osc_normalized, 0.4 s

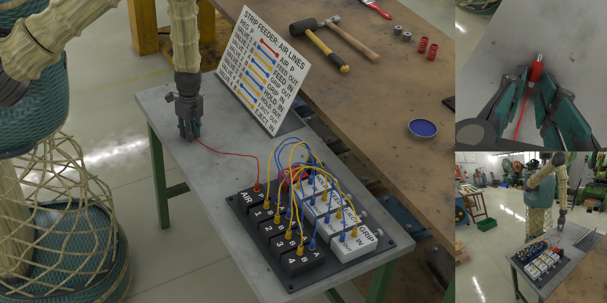R 552 -31 759, -2 1 -100, 78 63 -1, 23. Base. Camera 431 -1489 2052, 12 72 -69, 99 -16 0

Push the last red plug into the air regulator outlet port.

[0.000, 0.000, 0.000, 0.000, 0.000, 0.000, 1.00, 0.000, 0.000, 0.000]
